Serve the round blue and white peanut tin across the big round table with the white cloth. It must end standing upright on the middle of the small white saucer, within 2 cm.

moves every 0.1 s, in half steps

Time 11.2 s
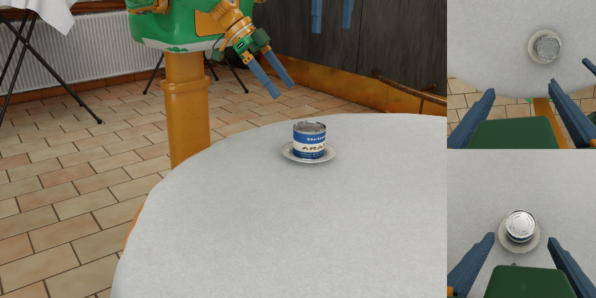C525 R529572490558576471455500411080e457507479 L557541502500600500415500447080e559490551

hold
R500500503
hold
hold
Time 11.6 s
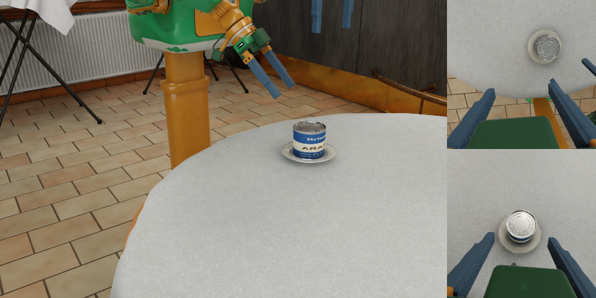C525 R529572490557576471455500411080e457507479 L557541502500600500415500447080e559490551

hold
hold
hold
hold
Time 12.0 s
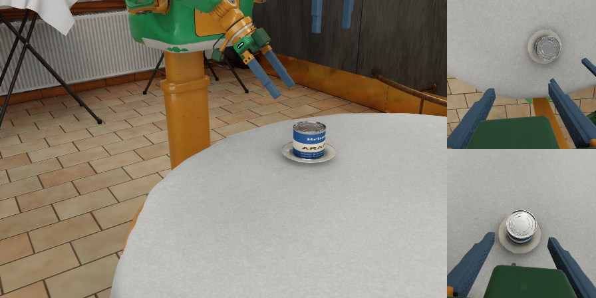C525 R529572490558576471455500411080e457507479 L557541502500600500415500447080e559490551

hold
hold
hold
hold
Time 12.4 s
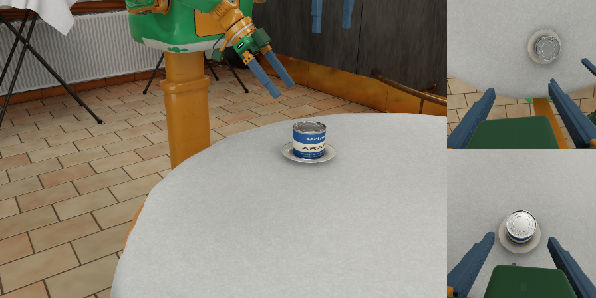C525 R529572490558576471455500411080e457507479 L557541502500600500415500447080e559490551

hold
hold
hold
hold
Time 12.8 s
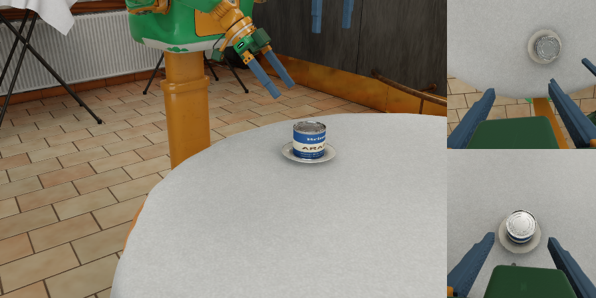C525 R529572490558576471455500411080e457507479 L557541502500600500415500447080e559490551

done
